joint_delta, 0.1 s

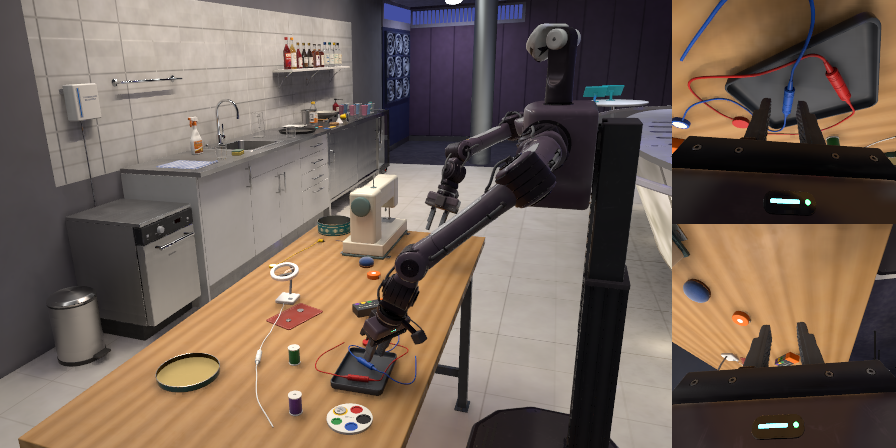R joints 78 66 -97 122 -50 -9 54, 430 -146 957, 23 40 -89, -97 12 -20, 30. L joints 63 90 -103 85 -28 15 62, 405 542 848, 37 -18 -91, 46 89 1, 30. Torso joints 805. Base. Camera 3 1638 1531, 39 -87 -29, -92 -40 -3

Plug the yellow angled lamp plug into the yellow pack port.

R504502503502494503504500 L539554554584383463412500 T496 B500500500
